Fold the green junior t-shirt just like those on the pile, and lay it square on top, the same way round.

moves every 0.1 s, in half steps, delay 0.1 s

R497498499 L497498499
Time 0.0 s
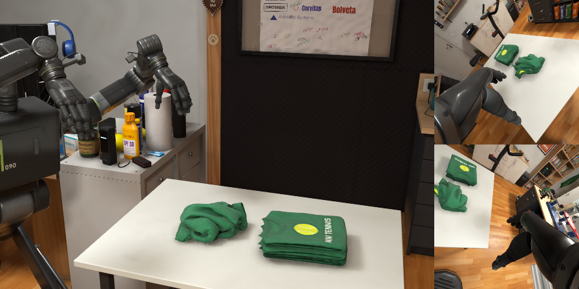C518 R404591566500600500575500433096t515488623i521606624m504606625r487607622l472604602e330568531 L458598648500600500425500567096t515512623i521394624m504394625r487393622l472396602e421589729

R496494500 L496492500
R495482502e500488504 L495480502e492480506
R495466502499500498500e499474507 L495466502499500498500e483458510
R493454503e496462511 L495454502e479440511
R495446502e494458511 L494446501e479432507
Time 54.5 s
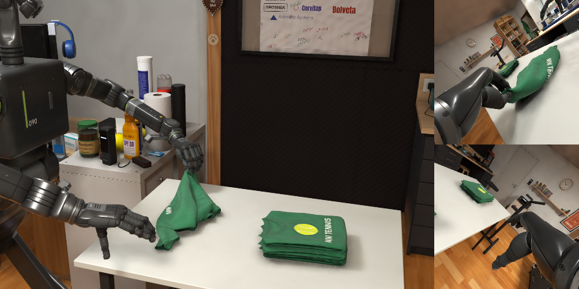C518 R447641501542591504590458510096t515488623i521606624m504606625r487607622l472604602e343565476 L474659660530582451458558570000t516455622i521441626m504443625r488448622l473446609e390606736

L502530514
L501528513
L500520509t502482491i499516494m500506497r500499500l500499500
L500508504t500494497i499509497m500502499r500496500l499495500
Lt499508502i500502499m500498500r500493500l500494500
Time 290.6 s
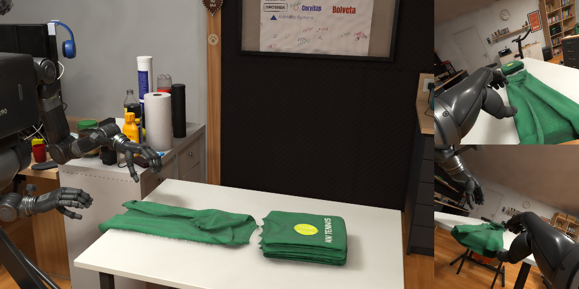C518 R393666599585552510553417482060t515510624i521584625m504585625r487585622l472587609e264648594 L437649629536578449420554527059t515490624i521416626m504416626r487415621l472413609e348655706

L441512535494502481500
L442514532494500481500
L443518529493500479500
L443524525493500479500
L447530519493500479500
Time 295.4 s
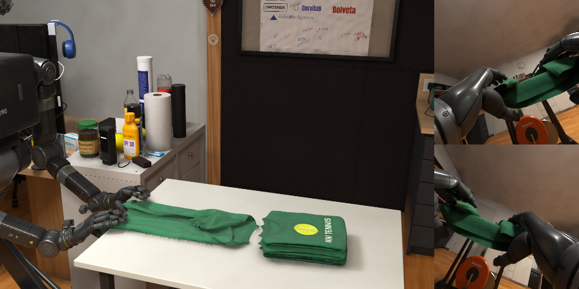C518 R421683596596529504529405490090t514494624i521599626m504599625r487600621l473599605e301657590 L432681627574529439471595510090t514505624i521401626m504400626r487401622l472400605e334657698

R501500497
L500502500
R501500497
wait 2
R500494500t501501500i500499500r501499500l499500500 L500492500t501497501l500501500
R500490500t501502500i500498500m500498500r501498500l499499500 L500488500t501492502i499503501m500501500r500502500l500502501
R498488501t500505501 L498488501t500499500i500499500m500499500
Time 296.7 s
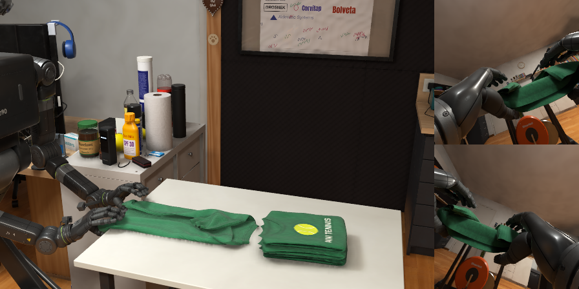C518 R419680597596529504529405490077t515503625i521595626m504596625r488593621l473594608e297657591 L429678628573529439471595510082t515501625i521404625m504404625r487406622l472404607e330656700

R486492504i500498499m500495500 L486496504t500495500i500506500m500506500r500504500l500504502
R486492504t500503500i500497500m500495500r500495500l500496501 L486496504t500495500i500506500m500505500r500505500l500506502
R486492504t500503500i500496500m500495500l500496501 L486494504i500505500m500505500r500504500l500504501
R486490504t500503500i500495500m500495500r500496500l500495501 L486494504t500496500i500506500m500505500r500505500l500505501
R488492503t500503500i500496500m500495500r500496500l500496500 L488494503t500496500i500506500m500505500r500505500l500504500
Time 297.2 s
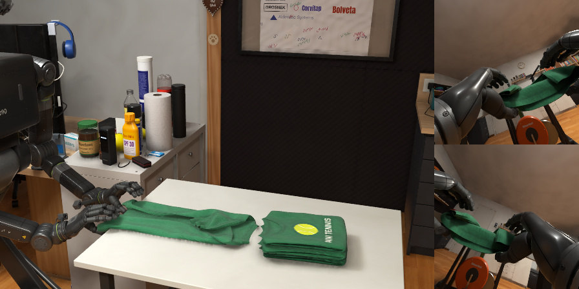C518 R415678598596529504529405490067t515506625i521589626m504587625r488587621l473588609e292656592 L425677629574529439471595510068t515495624i521412625m504412625r487413621l472411609e326656701

R491490504t500503500i500494500m500495500r500495500l500495500 L491492504t500496500i500505500m500505500r500505500l500506500
R493492503t500503500m500495500r500495500l500496500 L493494503t500496500i500505500m500505500r500505500l500505500
R493492503t500506500i500494500m500495500r499495500l500495500 L492494501t500493500i500505500m500505500r500505500l500505500
R492490501t500509500i500495500m500495500r499495500l500495500 L494494501t500496500i500505500m500505500r500505500l500505500
R494490501t500503500i500495500m500495500r500496500 L494494501t500496500i500504500m500505500r500504500
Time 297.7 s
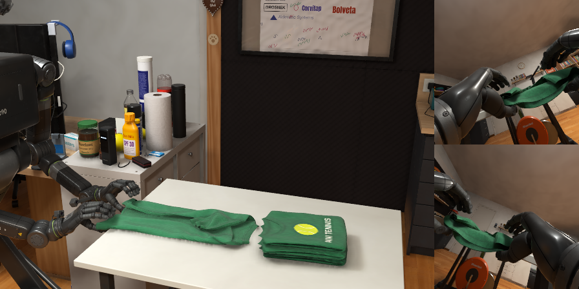C518 R413676599596529504529405490056t515511625i521582626m504580625r488580622l473581609e290656592 L423675630574529439471595510054t515488624i521421625m504419625r487420622l472419609e324655703

Rt500504500i500495500 Lt500496500m500504500
Rt500503500i500498500m500499500r500495500l500496500 L500498500t500499500i500501500m500500501r500502500
Rt500510498i500496499m500498499r500495500l500496500 Lt500494499i500504500m500501500r500505500l500505500
Rt500501500i500499500m500499500r500499500l500499500 Lt500498500i500501500r501500500l501500500
Rt500499500m500501500r500503500l500503500 Lt500496500i500501500m500502500r500503500l500503500
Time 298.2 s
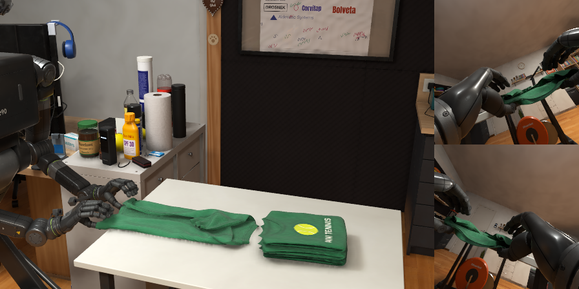C518 R412675599596529504529405490041t515519624i521575625m504575625r487573622l472575609e288656593 L422675630574529439471595510044t515483624i521425625m504423626r487426622l472424609e323655703

Lt500501500i500498500m500501500r500497500l500497500
Rm500501500
hold
hold
R500502500t500502500i500497500m500498500r500498500l500498500 L500502500t500498500i500502500m500502500r500502500l500502500
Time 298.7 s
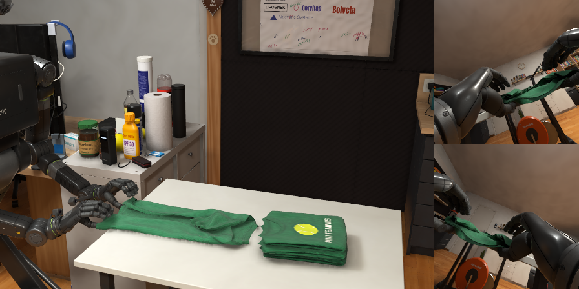C518 R412675599596529504529405490042t515518624i521575626m504576625r487576622l472578609e288656593 L422675630574529439471595510042t515482624i521425625m504425625r488424622l472422609e323655703

R500504500t500504500i500498500m500499500r500494500l500494500 L500504500t500496500m500501500r500506500l500506500
R500504500t501514498i500493499m500497500r500494500 L500504500t501486498i500507499m500503499r500506500
R499504498t500504500i500495500m500496500r500497500l500497500 L502504499t500497500i500504500m500504500r500503500
R499504498t500502500i500496500m500496500r500497500l500497500 L502504499t499498500i500504500m500504500r500503500l500503500
R499506498t499501501i500496500m500496500r500495500l500495500 L500504500t499500501i500503501m500504501r500505500l500505500
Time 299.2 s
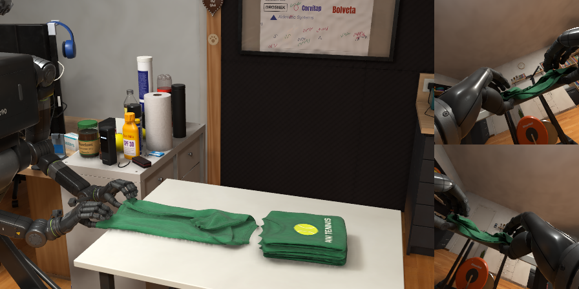C518 R411676599596529504529405490029t516527624i521569625m504572625r487570622l472572609e288656593 L422676630574529439471595510030t516474624i521430625m504429625r488430622l472428609e323655703

Rm500496500 L500504500i500504500m500504500
R502504499t500504500i500495500m500496500r500495500l500495500 L500504500t500497500i500505500m500505500r500505500l500505500
R502504499t500504500m500496500 L500504500t500496500i500505500m500505500
R499504498t500504500i500496500m500496500r500495500l500495500 L500506500t500496500i500505500m500505500r500505500l500505500
R499504498t500504500i500496500m500496500 Lt500496500i500504500m500505500
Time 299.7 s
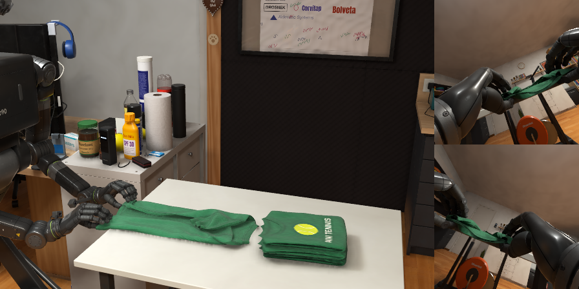C518 R411677599596529504529405490019t515531624i521563625m504565625r487563622l472565609e289656593 L421677631574529439471595510020t515471624i521437625m504436625r488437622l472435609e323655703

R499506498t500505500i500495500m500496500r500495500l500495500 L502504499t500496500i500505500m500505500r500505500l501505500
Rm500496500 L500504500t500496500i500504500m500505500
R500504500t500505500i500495500m500495500r500495500l501495500 L500504500t500496500i500506500m500505500r500505500l500505500
R500504500t500505500i500495500m500495500r500495500l501494500 L500504500t500496500i500506500m500505500r500505500l500505500
R500504500t500505500i500495500m500495500r500494500l500494500 L500504500t500495500i500506500m500506500r500505500l500505500
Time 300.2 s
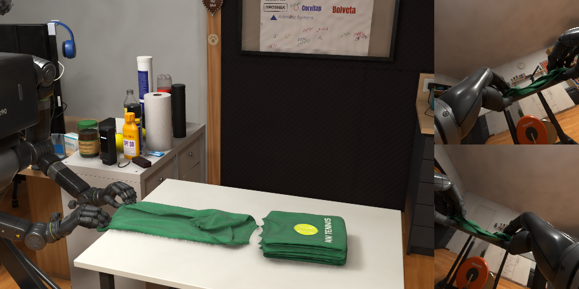C518 R410678599596529504529405490005t515537625i521556626m504558625r487555622l473557609e289656592 L421678631574529439471595510007t515466625i521445626m504444626r488444622l472443609e324655703

R502502499t500506500i500494500m500495500r500494500l500494500 Lt500495500i500507499m500506499r500506500l500505500
Rt500508500i500493499m500495500r500494500l500494500 L502502499t500493499i500508498m500507499r500506500l500505500
Rt500506499i500492498m500494499r500495499 Lt500497499m500507499r500506499l500505500
Rt500504498i500495498m500493499 Lt501486496i499508497m500504498r500504499
Rm500493499 Lt502473491i498513495m500507496
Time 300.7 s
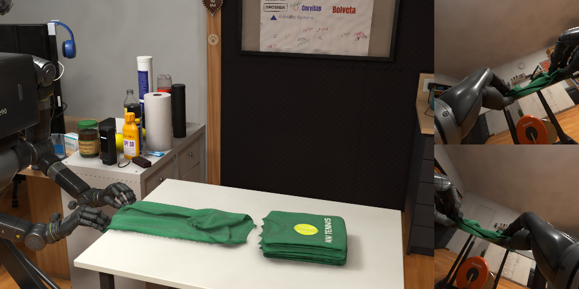C518 R410679599596529504529405490002t515537627i521553627m504554626r487548622l472549610e289656592 L421679631574529439471595510004t515468626i522449626m504449627r487452622l472450609e324655703

Rt500512496i499493498m500497498 Lt504463484i497518492m501509494
Rt502526492i499489496m500496497 Lt504464483i498520491
Rt503537485i498483493m501493495 Lt504464483m501510494
Rt504539482i498480491m501491495
hold
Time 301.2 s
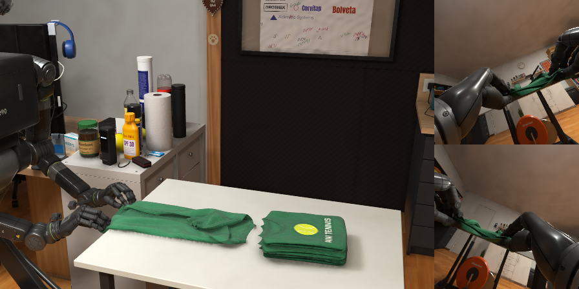C518 R410679599596529504529405490000t515538626i521552626m505553626r487547621l472548609e289656592 L421679631574529439471595510001t515464625i521449626m503448626r487452622l472451609e324655703

Li498521490
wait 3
Re499502483
Re502502464
Re505502452
Re508500448
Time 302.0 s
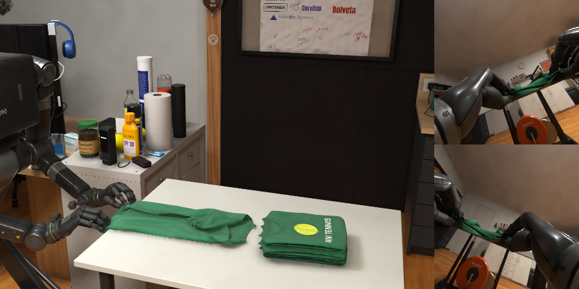C518 R410679599596529504529405490000t515538626i520552626m505553626r487547621l472548609e289656589 L421679631574529439471595510001t515464625i522449626m503448626r487452622l472451609e324655703

Re510500448
Re512500449 Li497520491
Re515498450
Re519496450
R497496499e508494464 L496496502501500502500
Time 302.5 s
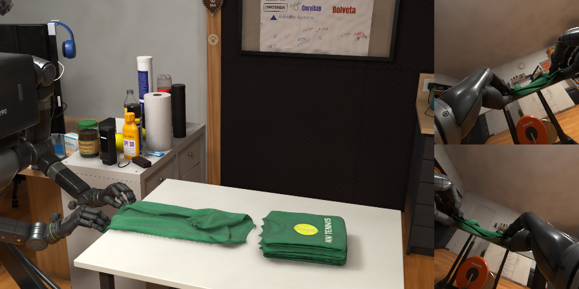C518 R410679599596529504529405490000t515538626i520552626m505553626r487547621l472548609e292656576 L421679631574529439471595510001t515464625i521449626m503448626r487452622l472451609e324655703

R490492502502500504500e488496483 L491492504502500504500
R483488505502500505500e476496495 L485488506502500505500
R481486506502500505500 L484486507502500505500
R483486505 L482486508501500506500
R483486505502500504500 L482486508501500506500
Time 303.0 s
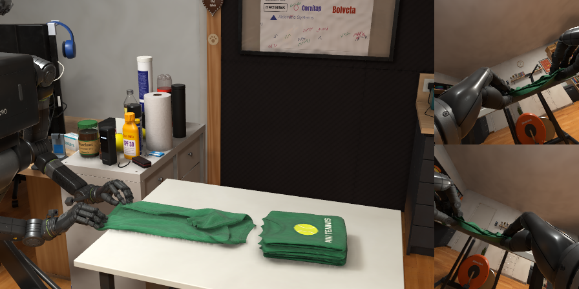C518 R407677600595532504532406489000t515538626i520552626m505553626r487547621l472548609e289655571 L418677632573532439468594511001t515464625i521449626m503448626r487452622l472451609e319654705

R482486504501500508500 L481484506502500505500
R480484504503500507500 L481482506502500505500
R479484507503500507500 L481482506503500507500
R479482507503500507500 L482484508502500510500
R481482506502500510500 L482482508501500508500
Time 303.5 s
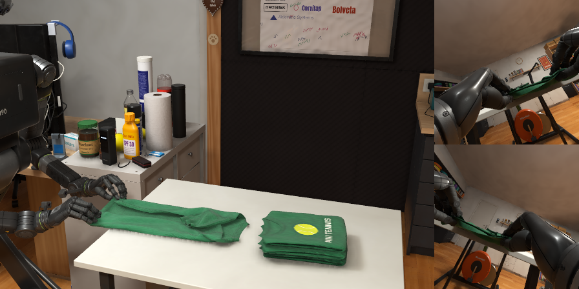C518 R401673602593538505538408487000t515538626i520552626m505553626r487547621l472548609e279653573 L412672634570538440462591513001t515464625i521449626m503448626r487452622l472451609e311651710

R481482506502500510500 L482482508501500508500
R481482506504500509500 L482482508504500509500
R483482505503500507500 L484484507504500509500
R483484505503500507500 L483484505503500507500
R484484503503500507500 L483484505501500508500
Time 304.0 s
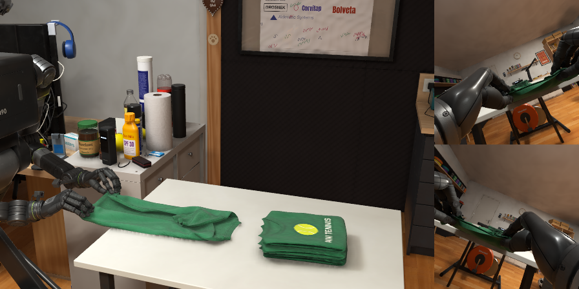C518 R396668604589545506545412484000t515538626i520552626m505553626r487547621l472548609e271651577 L407668637567545441454588515001t515464625i521449626m503448626r487452622l472451609e305647713

R486484504503500507500 L485484505503500507500
R486484504502500505500 L487486506503500507500
R490490502502500504500 L493490503
hold
L502498499
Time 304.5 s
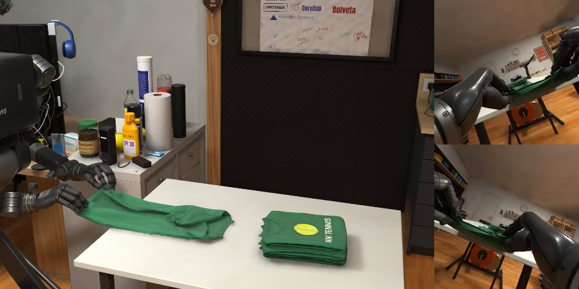C518 R392665605587549507549415483000t515538626i520552626m505553626r487547621l472548609e266649580 L403665638564550442450585517001t515464625i521449626m503448626r487452622l472451609e301645715

hold
R502498499
hold
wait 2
R502500499501500502500
Re494498520
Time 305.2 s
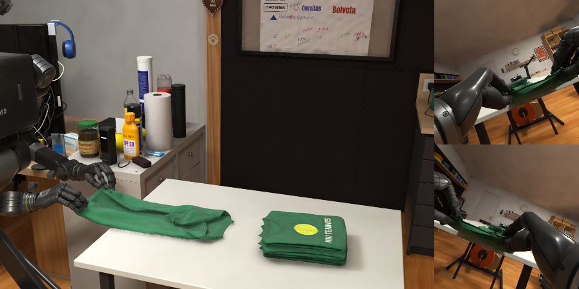C518 R392665605587549507549415483000t515538626i520552626m505553626r487547621l472548609e266649580 L403665638564550442450585517001t515464625i521449626m503448626r487452622l472451609e301645715

Re490496537
Re489496544
Re490496542
R502500499e493494538
Re494494536
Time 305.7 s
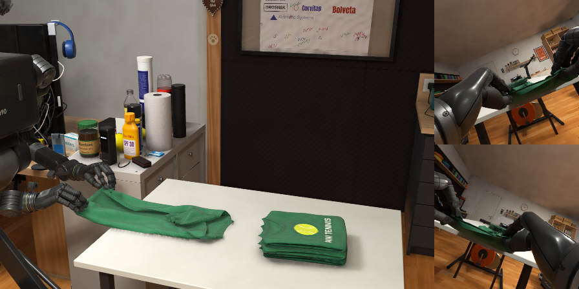C518 R392665605587549507550415483000t515538626i520552626m505553626r487547621l472548609e264648591 L403665638564550442450585517001t515464625i521449626m503448626r487452622l472451609e301645715

Re495494533
L502500499501500502500
R504494498500494500500e499498498 L504494498502500504500
R505490496501488502500e501502473 L505490498502500504500
R508488494501486502500e504506455 L507488497502500505500
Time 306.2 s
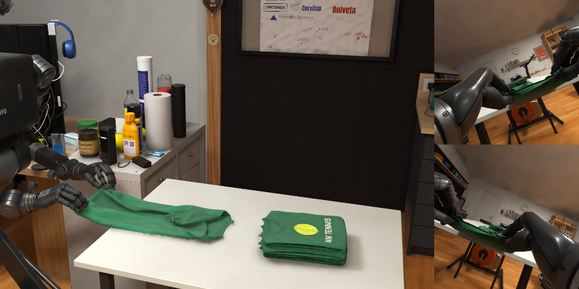C518 R392664605586550510551415484000t515538626i520552626m505553626r487547621l472548609e264648593 L403664638564551442449584517001t515464625i521449626m503448626r487452622l472451609e301645715

R508488494500486500500 L509486496502500505500
R510486493500484500500 L511484495501500506500
R511484495501482502500 L511482495501500508500
R513480494500482500500 L512482497504500509500
R514480492500482500500 L514480496504500509500
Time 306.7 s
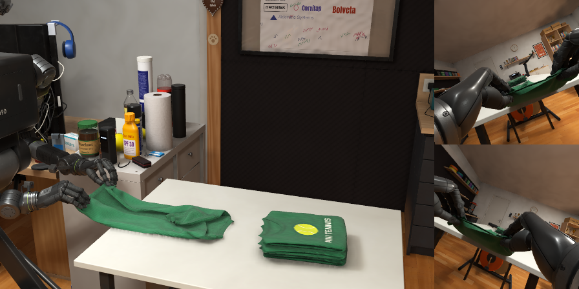C518 R394661604584550521553416490000t515538626i520552626m505553626r487547621l472548609e266649581 L405661637561555443445581519001t515464625i521449626m503448626r487452622l472451609e302646715

R515480494501482502500 L515480495503500507500
R516478493500484504500 L515478495502500510500
R519476494500490511500 L517474495503500512500
R519472494501496517500 L520472496505500511500
R522470495502500519500 L522472495505500511500
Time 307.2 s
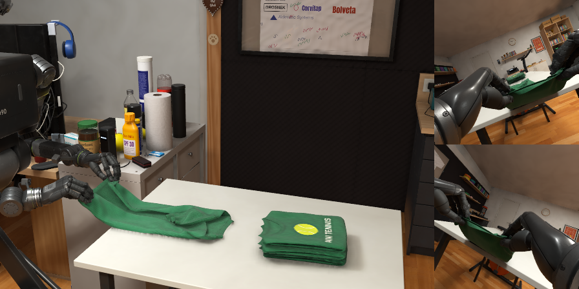C518 R398655603577554532558419498000t515538626i520552626m505553626r487547621l472548609e273650566 L409655636555562445437575521001t515464625i521449626m503449626r487452622l472451609e307648714

R524468494500502520500m500490495 L524470494504500514500
R525468493500502520500e530514524 L525470493504500514500
R525470491502504519500e534516527 L525470493504500514500
R525472491503508516500e536516537 L525472491505500511500e549516498
R524472494503510516500e538516538 L523472492505500511500e560514507
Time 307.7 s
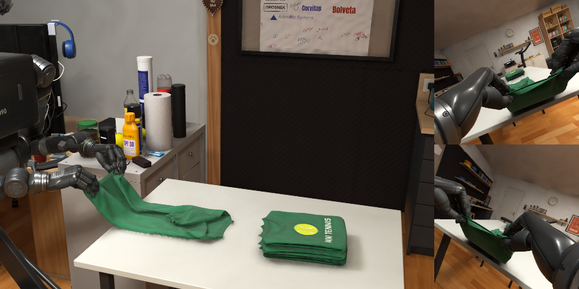C518 R403649601568566532570429496000t515538626i520552626m504553626r487547621l472548609e279653572 L414649635548570447430567524001t515465625i521449626m503449626r487452622l472451609e314651712

R524472494500510515500e542512525 L524472494505500511500e565510509
R524472494500510515500e548510514 L525472493503500512500e564508500
R524474494502510514500e550508504 L525474493503500512500e565506500
R524474494502510514500e552506494 L523476492505500511500
R524476494501510513500e554502489 L523476492505500511500
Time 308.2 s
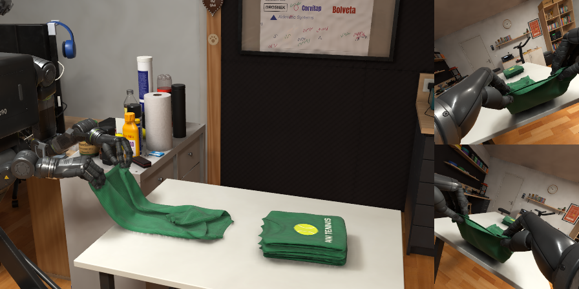C518 R408642600561574527579439489000t515538626i520552626m504553626r487547621l472548609e291656577 L420642633541576449423559526001t515465625i521449626m503449626r487452622l472451609e330654712

R523476492501508513500e554500485 L523476492504500509500
R523478492501508513500e556500488 L524478494504500509500
R522480495503508512500e554498494 L521480493502500510500
R514488496501506508500e533498496 L515486495
R505494498e513498499 L505494498501500502500
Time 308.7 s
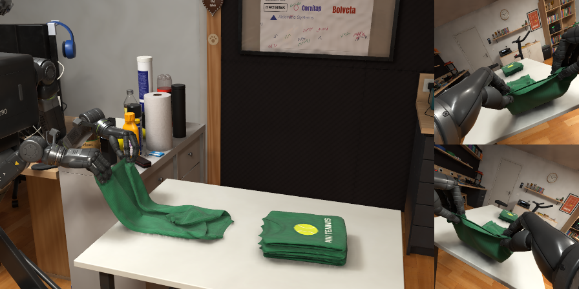C518 R414637598555580524584449481000t514538626i520552626m504553626r487547621l472548609e305656575 L425637631534581452418551528001t515465625i521449626m503449626r487453622l472451609e344655708

Re502500499
hold
L500500500
hold
hold
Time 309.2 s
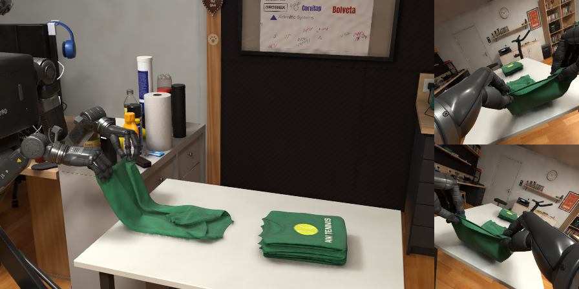C518 R414636598554581523584450480000t514538626i520552626m504553626r487547621l472548609e307656574 L426636631533581452418550528001t515465625i521449626m503449626r487453622l472451609e345655707

hold
B501500500
B507500500
B519500500
B534500500
B546500500
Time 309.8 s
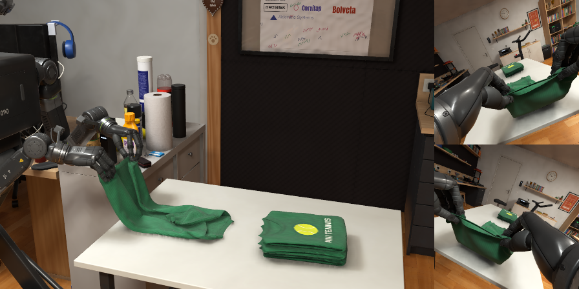C518 R418636597554581523584449481000t514538626i520552626m504553626r487547621l472548609e311656573 L429636630534581452418551528001t515465625i521449626m503449626r487453622l472451609e349655706

B554500500
B558499500
B559499500
B556500500
B550500500
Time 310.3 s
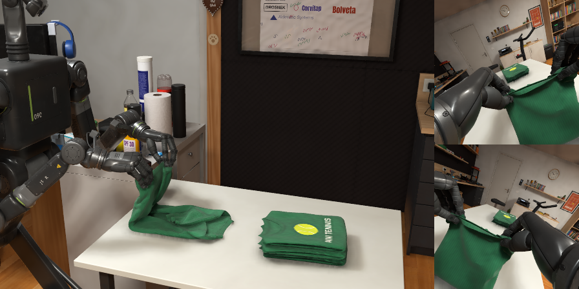C518 R449636586554581523584450480000t514538626i520552626m504553626r487547621l472548609e338656564 L460636619533581452418550528001t515465625i521449626m503449626r487453622l472451609e376655697

B542500500
B530500500
B516500500
hold
hold
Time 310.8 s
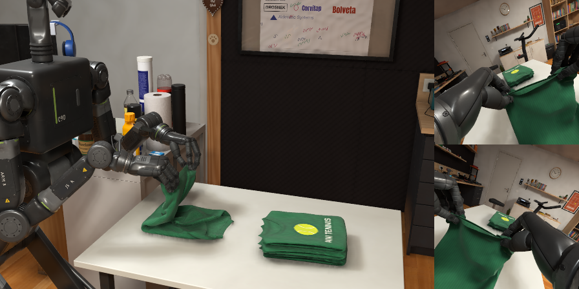C518 R465636581553581523584450481000t514538626i520552626m504553626r487547621l472548609e357656557 L476637614533581452418550528001t515465625i521449626m503449626r487453622l472451609e395655690

hold
hold
hold
hold
hold
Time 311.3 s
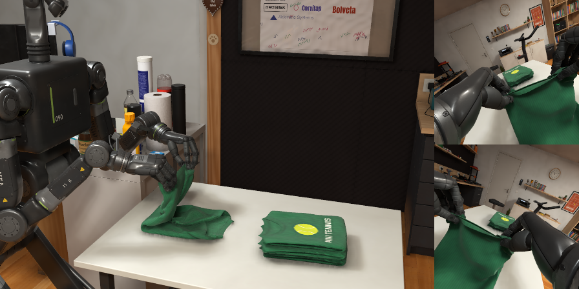C518 R464636581554581523584450481000t514538626i520552626m504553626r487547621l472548609e357656557 L475636614533581452418550528001t515465625i521449626m503449626r487453622l472451609e395655690

hold
hold
hold
hold
R509500496502502505500e515498495 L509500496502500505500
R515500495502504510500e532496488 L517500495504500509500
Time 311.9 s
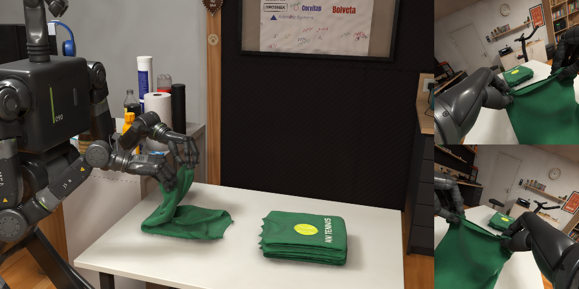C518 R464636581553581523584450480000t514538626i520552626m504553626r487547621l472548609e358656557 L475636614533581452418550528001t515465625i521449626m503449626r487453622l472451609e396655690

R519500494503504512500e539494485 L523498492505500511500
R521500493501506513500e539492485 L523498492506500513500
R521500493503506512500e540490487 L523498492506500513500
R519500494503506512500e540488487 L521500493506500513500
R519500494504504514500e540488487 L523502492506500513500
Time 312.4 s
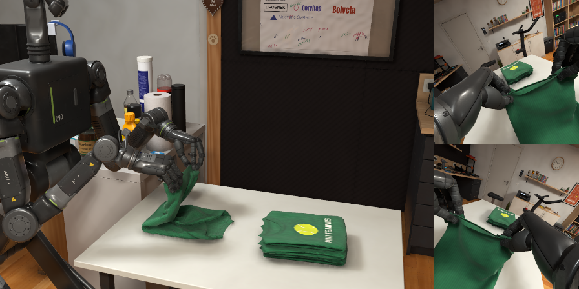C518 R468637580547586523588459476000t514538626i520552626m504553626r487547621l472548609e366654554 L480637613525586456414540530001t515465625i521449626m503449625r487453622l472451609e405654686

R521500493502506514500e542486486 L523500492506500513500
R523502492502506514500e542484486 L523502492506498513500e543488488
R523502492502506514500e542484486 L523502492506498515500e548484494
R524504494504504514500e542482486 L525504491506500515500e549482498
R525506493505504515500e540480482 L527508492506500515500e545480498
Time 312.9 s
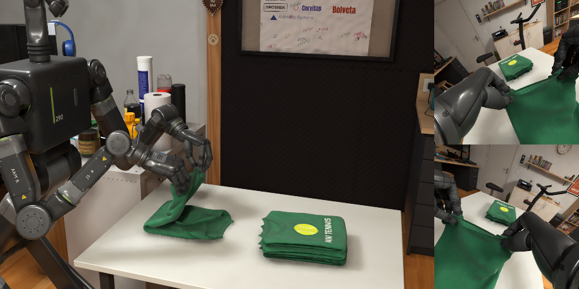C518 R474638578537590523591471470000t514538626i520552626m504553626r487547621l472548609e377650551 L485638611514591460409528531001t515465625i521449626m503449625r487453622l472451609e416651683

R527512492505502515500e539476474 L527514492506500515500
R526516491505500515500e536474467 L525520493506500515500
R526524491503500516500e533474466 L525526491506500515500
R526528491503500516500e529472467 L525528491506500515500
R525530491505500515500e526472469 L523528492506500515500
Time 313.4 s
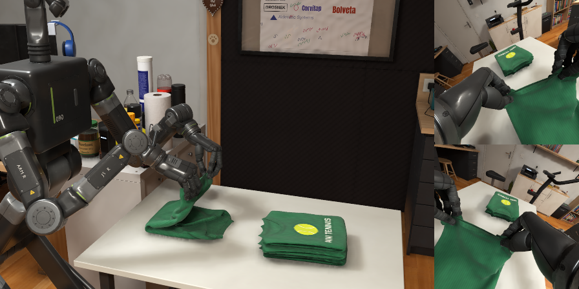C518 R480642576524594525594485468000t514537626i520552626m504553626r487547621l472548609e386644544 L492643609502594466406513532000t515465625i521450626m503449625r487453622l472451609e425647680

R523530492505500515500e525474472 L521530493506500515500
R518530492505502515500e521482484 L518530492506500513500
R516530493504500514500 L516530493505500511500
R515530495503500512500 L514528496507500510500e521486502
R514528496503500512500 L512528497507500510500e525482513
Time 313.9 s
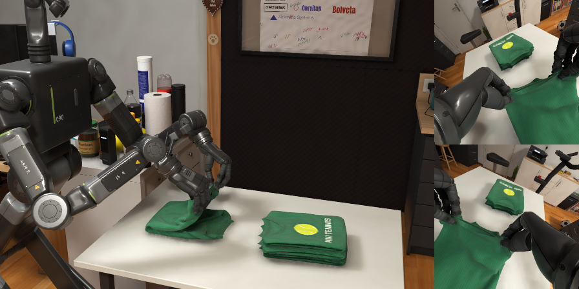C518 R486651574510595529595500468000t514537626i520552626m504553626r487547621l472548609e392639539 L498651607490595471406500533000t515465625i521450626m503449625r487453622l472451609e430645676

R512530497503500512500e514486496 L512528497505498511500e521484508
R512532497503500512500e515482485 L511530495505498511500e513492494
R511530495502500510500e515484489 L511530495504500509500
R509530496504500509500 L509532496504500509500
R509530496504500509500 L507530497504500509500
